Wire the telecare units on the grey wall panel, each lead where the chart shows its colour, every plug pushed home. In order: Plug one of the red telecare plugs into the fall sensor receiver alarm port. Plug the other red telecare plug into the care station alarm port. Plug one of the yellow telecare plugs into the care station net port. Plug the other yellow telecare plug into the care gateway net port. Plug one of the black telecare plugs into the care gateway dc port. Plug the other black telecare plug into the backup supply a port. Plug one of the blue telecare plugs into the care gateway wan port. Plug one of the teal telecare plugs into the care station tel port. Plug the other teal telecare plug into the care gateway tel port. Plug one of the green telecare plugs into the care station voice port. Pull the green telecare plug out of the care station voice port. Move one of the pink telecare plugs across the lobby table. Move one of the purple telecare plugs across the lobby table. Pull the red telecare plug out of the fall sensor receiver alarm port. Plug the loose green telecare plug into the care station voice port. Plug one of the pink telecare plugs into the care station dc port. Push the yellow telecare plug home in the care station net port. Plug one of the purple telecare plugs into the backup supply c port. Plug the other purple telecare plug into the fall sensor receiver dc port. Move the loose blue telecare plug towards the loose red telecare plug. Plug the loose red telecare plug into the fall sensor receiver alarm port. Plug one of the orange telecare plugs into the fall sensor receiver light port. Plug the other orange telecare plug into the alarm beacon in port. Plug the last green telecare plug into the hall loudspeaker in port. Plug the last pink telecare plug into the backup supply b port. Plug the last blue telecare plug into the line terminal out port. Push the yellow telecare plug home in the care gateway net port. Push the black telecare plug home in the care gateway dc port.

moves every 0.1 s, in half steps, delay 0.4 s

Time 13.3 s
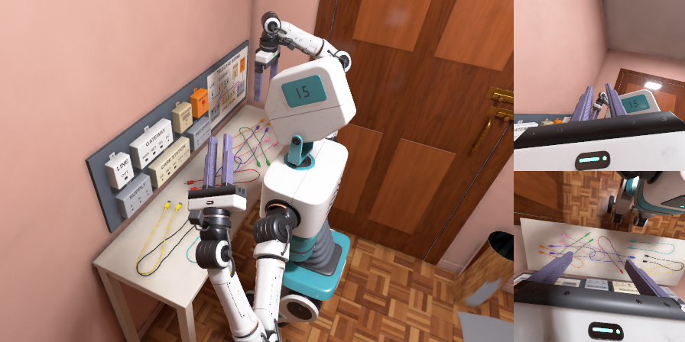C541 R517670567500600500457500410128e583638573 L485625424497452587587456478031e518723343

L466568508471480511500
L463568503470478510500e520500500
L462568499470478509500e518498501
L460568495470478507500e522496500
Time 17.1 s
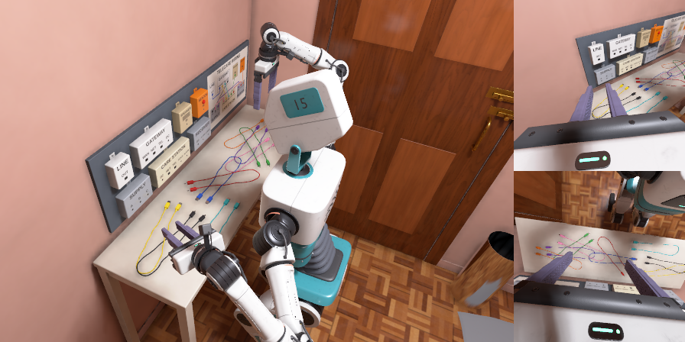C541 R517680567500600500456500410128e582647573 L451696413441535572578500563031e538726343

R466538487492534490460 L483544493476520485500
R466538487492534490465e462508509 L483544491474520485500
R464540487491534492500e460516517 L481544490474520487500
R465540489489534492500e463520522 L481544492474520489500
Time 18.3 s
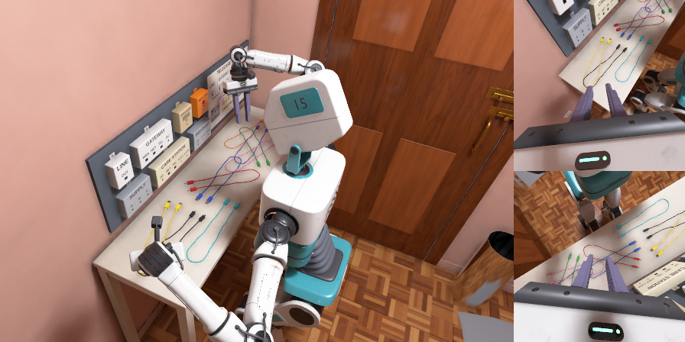C541 R496703560512596476409501458031e562652578 L441720408483579560596499528031e509710340

R465540489488534500500e496526520
R465538489485534501500e501534527 L500500500
R465538491485534501500e504530523
R465540491487534502500
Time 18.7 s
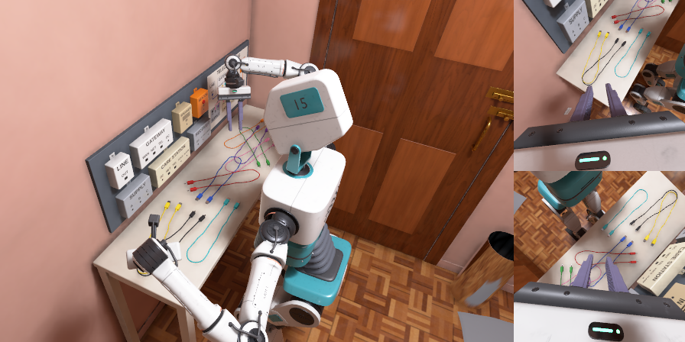C541 R488712557506592462401501486031e558659583 L441721408485581557597499526031e506709341

R463538491487534502500
R465538491487534504500
R465540491487534506500
R467540492487534506500
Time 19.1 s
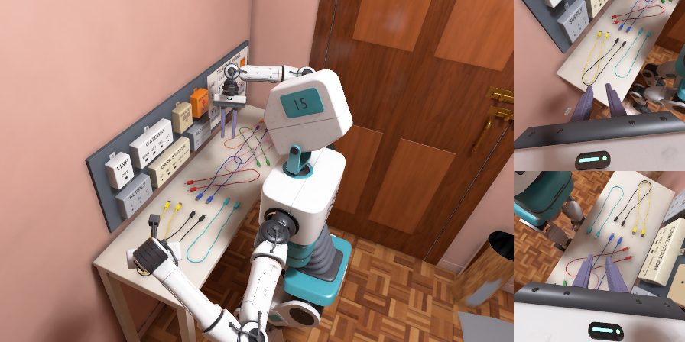C541 R480721555494588453401500512031e558665588 L441721408485581557597499526031e506709341

R465538491487534506500
R465538491489534506500
R467538494488534508500
R467538494488534508500
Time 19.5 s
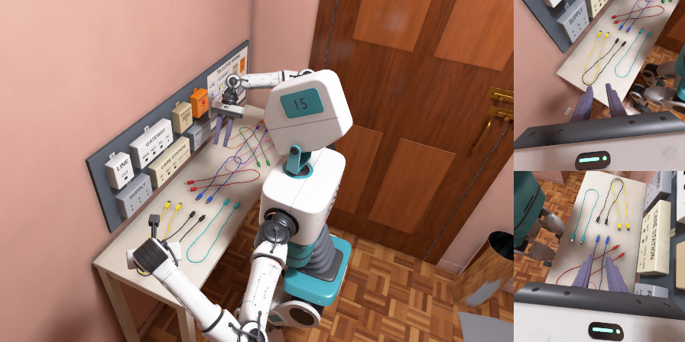C541 R473729553481583448406500534031e560668590 L441721408485581557597499526031e506709341

R467540494490534508500
R467540492490534510500
R467538492490534510500
R467540494492534511500
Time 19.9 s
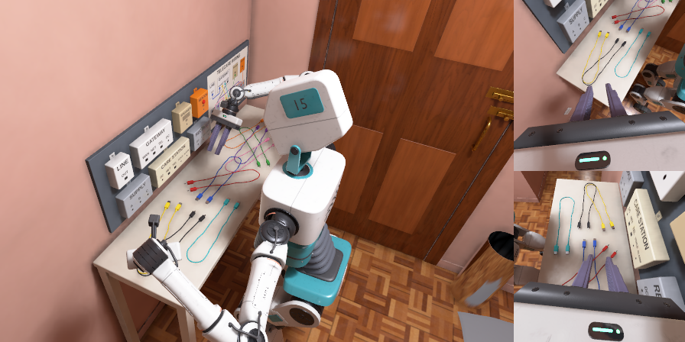C541 R465738551464577448418500558031e563671593 L441721408485581557597499526031e506709341

R467540494494534511500
R469538492494532511500
R471532492494530511500
R478524496496524509500
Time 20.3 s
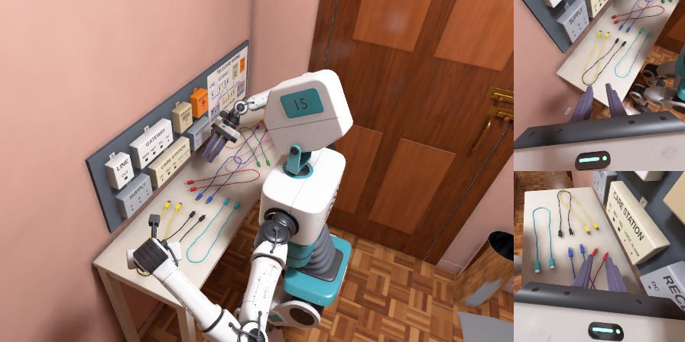C541 R458746550446570454436501577031e564673594 L441721408485581557597499526031e506709341

R488516500499516506500
R494506501
hold
hold
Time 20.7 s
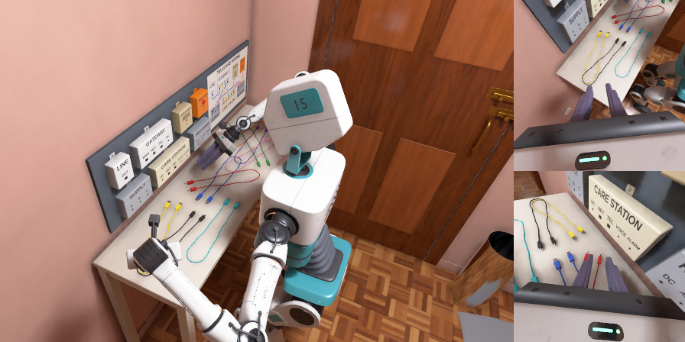C541 R451755548430563466457500590031e556669590 L441721408485581557597499526031e506709341

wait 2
R485510493500502502500
R470524486
R461542482500502500500
R459554482500504500500
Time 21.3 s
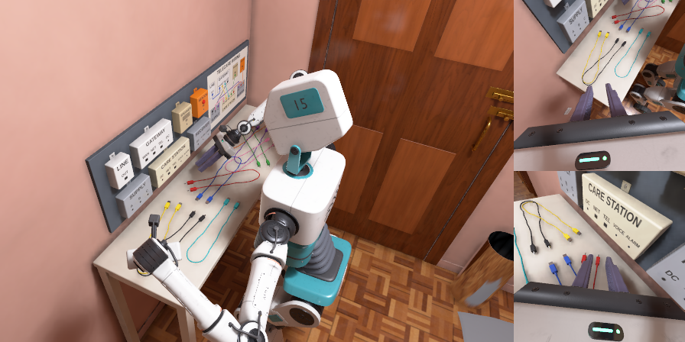C541 R450756548428562468460500592031e555668589 L441721408485581557597499526031e506709341

R472560487
R487560493
R496544499
R500526502
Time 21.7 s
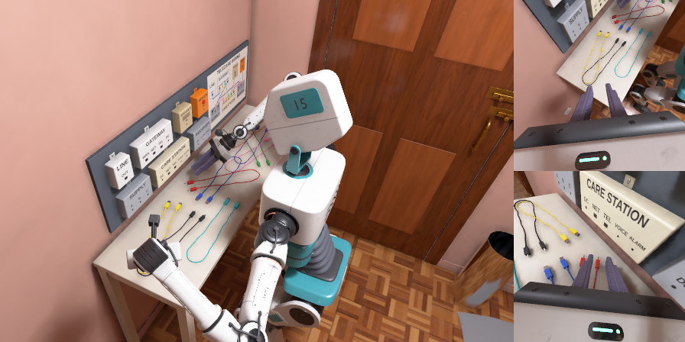C541 R443762545427562470461500592031e543673587 L441721408485581557597499526031e506709341

R500510500
R500504500
hold
hold
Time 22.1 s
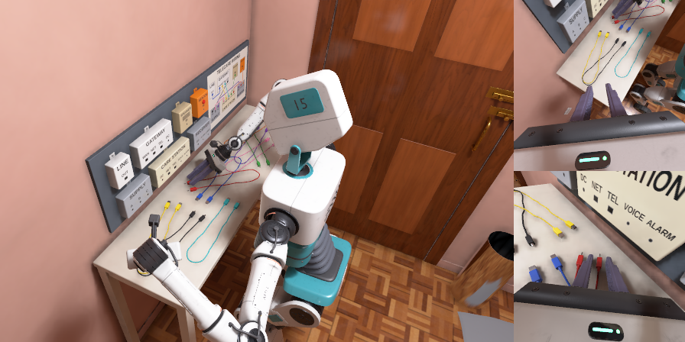C541 R440774543427561470462500593031e537680587 L441721408485581557597499526031e506709341

R500498500
R500492500500500500469
hold
R500496500
hold
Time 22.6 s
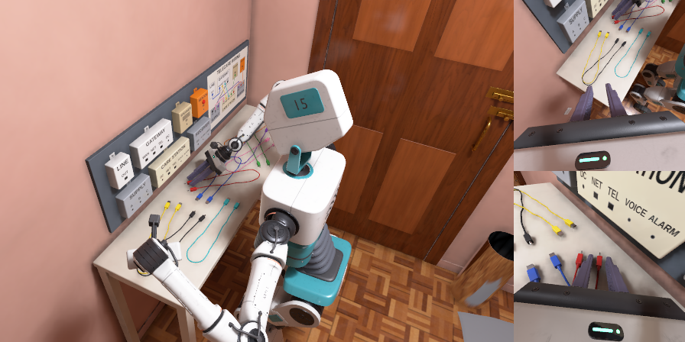C541 R440774543427561470462500593031e537680588 L441721408485581557597499526031e506709341

hold
hold
hold
hold
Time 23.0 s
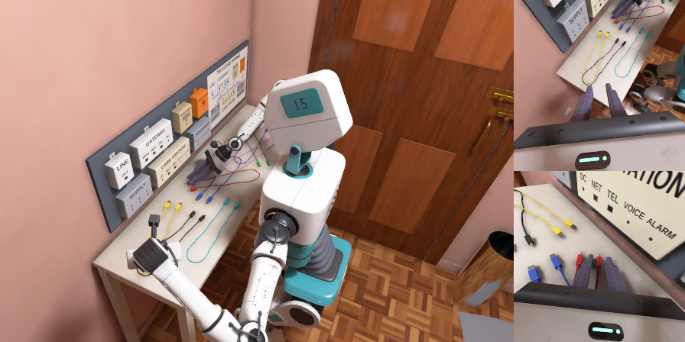C541 R440773543427561470462500593023e538679587 L441721408485581557597499526031e506709341

hold
R500488500
R502474500
R505458507500504500500
R511448516500510500500e528454491
R522450533500518500500e535448488
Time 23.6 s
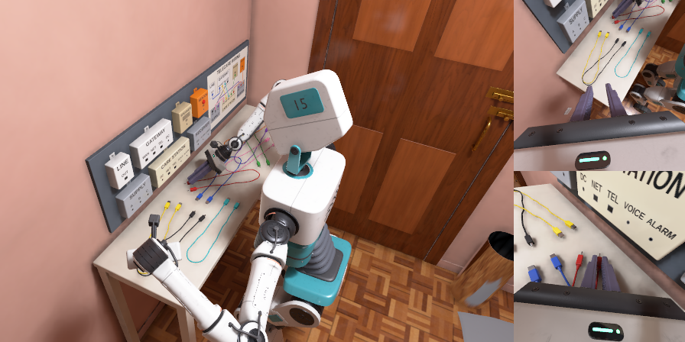C541 R440772543427561470462500593012e538678587 L441721408485581557597499526031e506709341

R533460549500528500500e539446485
R540468558500534500500e540450483
R545474563500538498500e541452479
R547476566500538498500e541456479
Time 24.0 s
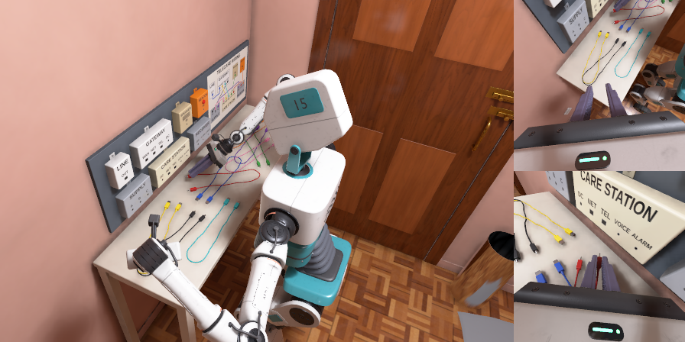C541 R442763546425561474467500594012e542672586 L441721408485581557597499526031e506709341

R547476566500538500500e539462479
R544474567500540500500e538466483
R544474567500540500500e539474487
R545474565500538500500e540480491
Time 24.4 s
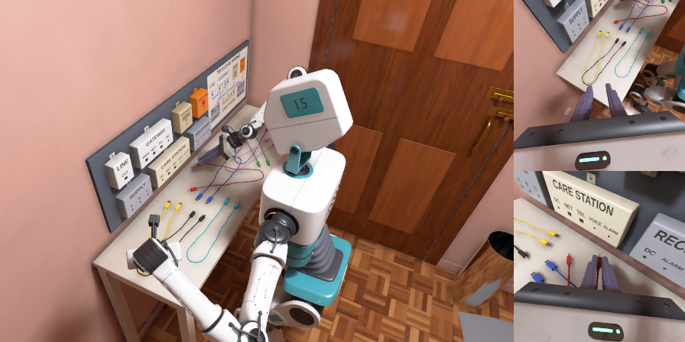C541 R452756559421561494493500600012e551661583 L441721408485581557597499526031e506709341

R539476564500536500500e536488495
R518482556502530498500e516496499
R495492548502520498500e499506506
R477500534500510500500e488514512
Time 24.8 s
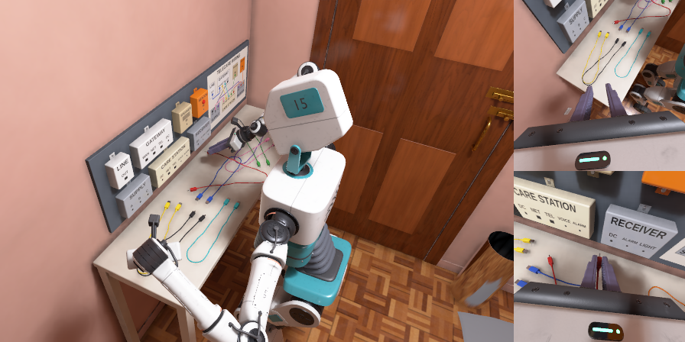C541 R463749575423561519525501597012e563653580 L441721408485581557597499526031e506709341

R472502521500504500500e485518515
R480500510e490514512
Re497506506
R500500500500500502500
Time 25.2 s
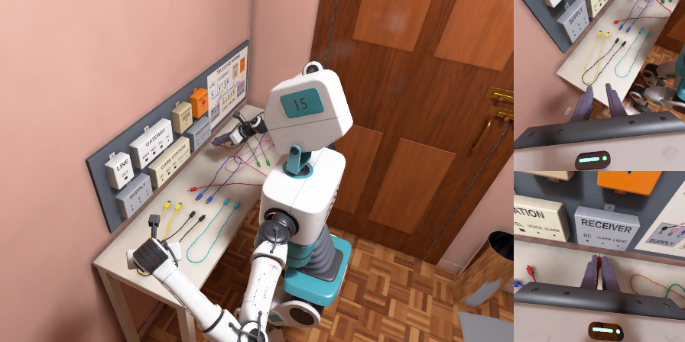C541 R463747586427561532540500592012e565654581 L441721408485581557597499526031e506709341

hold
hold
hold
R489498504500500498500
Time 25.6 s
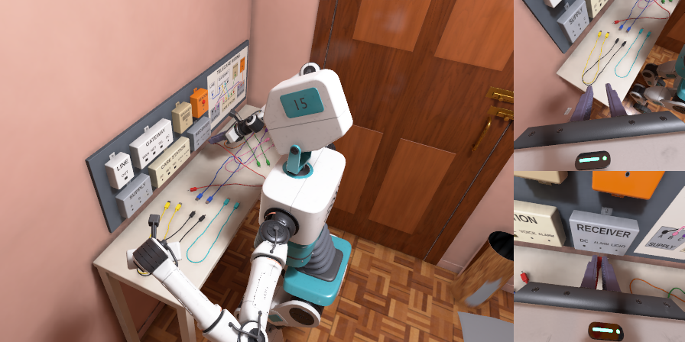C541 R461747587427561532541500591012e563656582 L441721408485581557597499526031e506709341

R480496508e487500495
R480498506e493508505
R489500506e496512509
R491500504e498510510
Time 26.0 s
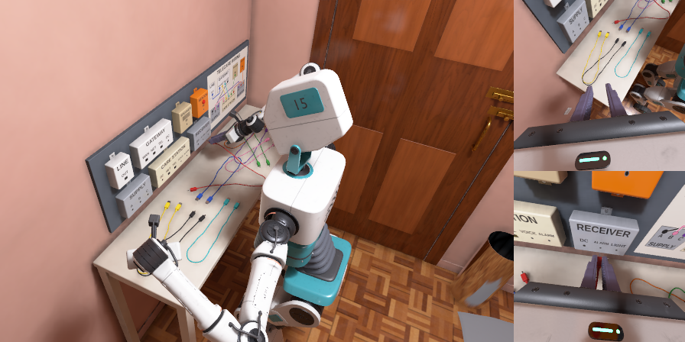C541 R461747587427561532541500591012e563657583 L441721408485581557597499526031e506709341

R491500504e498512510
R491500504e500512510
R491500504e499510508
Re499508506
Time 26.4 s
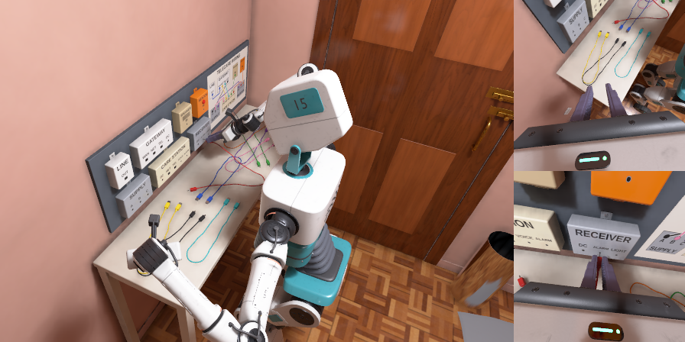C541 R457747589428561532541500591012e561657583 L441721408485581557597499526031e506709341

hold
hold
R489498504
R480498506e493512507
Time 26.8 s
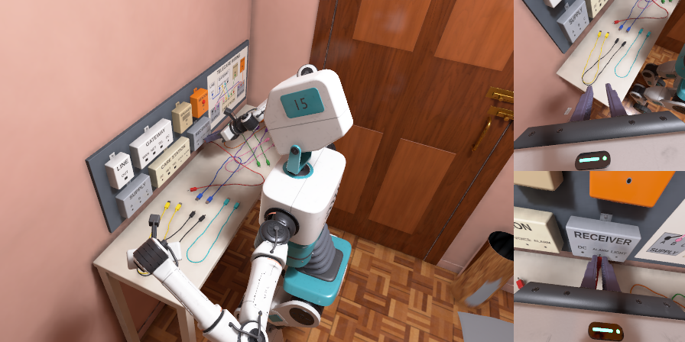C541 R456747589428562532541500591012e561660585 L441721408485581557597499526031e506709341

R476500510e491516513
R473500511e490516510
Re492512509
R482498507
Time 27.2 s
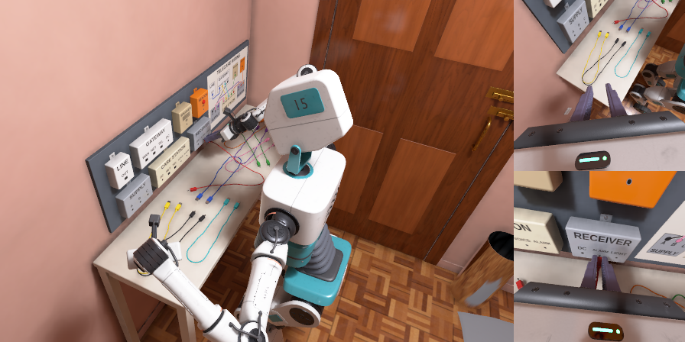C541 R455747590428562532541500591012e561660585 L441721408485581557597499526031e506709341

hold
hold
R493498503e509520516 L498502502500500500500
R502498498e520528524
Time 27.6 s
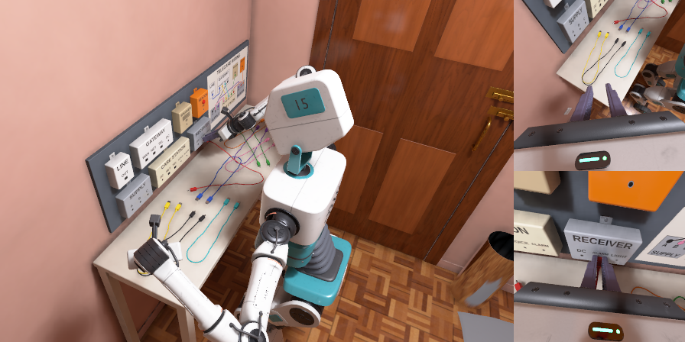C541 R453747590429563532541500591012e559661586 L441721408485581557597500526031e506708341

R503498496e515522519
R503498496
hold
hold
R500498498500500500519
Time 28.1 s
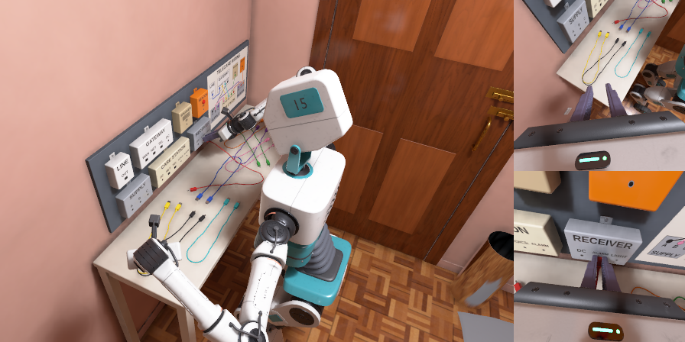C541 R453747590428562533541500591012e562665589 L441721408485581557597500526031e506709341

R498500500e503508507
hold
hold
hold
hold
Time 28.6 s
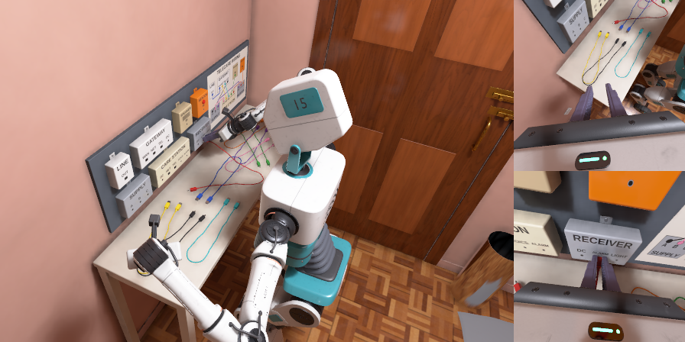C541 R453747590428561533541500591012e562666590 L441721408485581557597500526031e506709341

hold
R500500500
hold
hold
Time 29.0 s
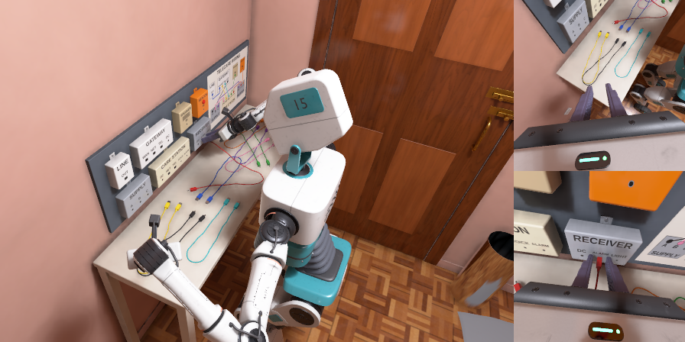C541 R453747590428561533541500591031e562666590 L441721408485581557597500526031e506709341

R509492496
R522482490
R542470482
R560462475
R573460469
R578466466e584498496
R567474470e572506497
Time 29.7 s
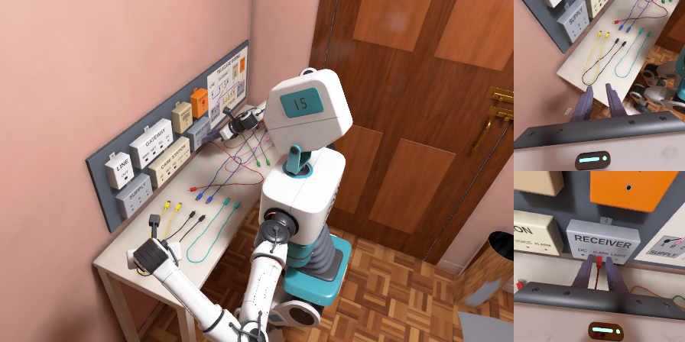C541 R455745589428561533541500591031e565665590 L441721408485581557597500526031e506709341

R549484479e552502496
R525494488e523498496 L498500500
Re504498499
R500500500
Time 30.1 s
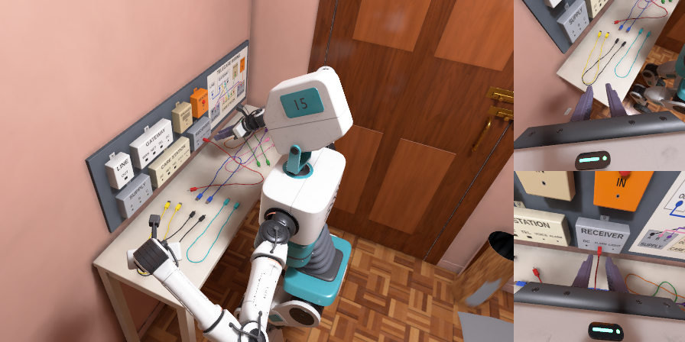C541 R470737583428561532541500591031e581663588 L441721408485581557597500526031e506709341

hold
hold
hold
hold
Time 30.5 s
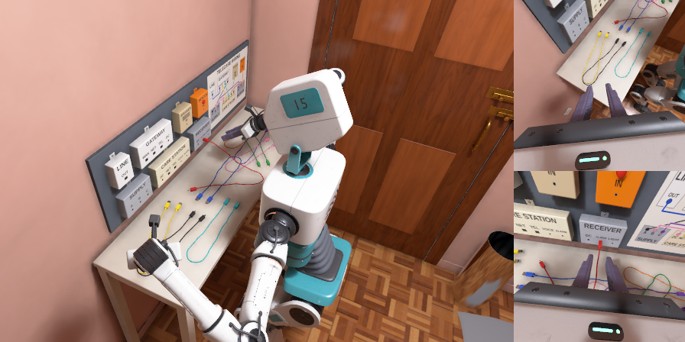C541 R477735580428561532541500591031e588664588 L441721408485581557597500526031e506709341

R498494502499498504500e506500499
R496488501499498508500e511500498
R493480503498500510500e513502498
R489474504496500511500e517502497
R487466504495498515500e521502496
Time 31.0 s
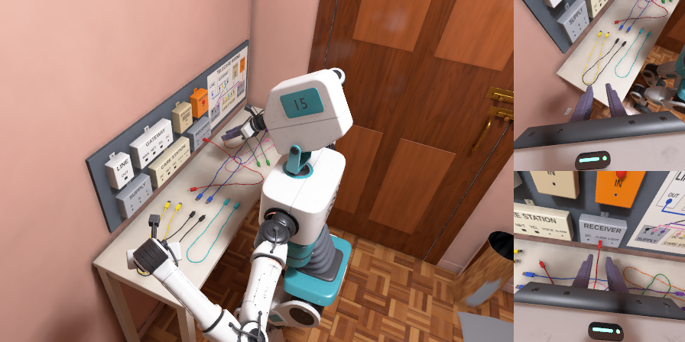C541 R477734580428561532541500591031e588663588 L441721408485581557597500526031e506709341

R487460502496498520500e525504495
R487456502496498522500e527506495
R488450500494496523500e531508496
R490444498494494523500e535510497
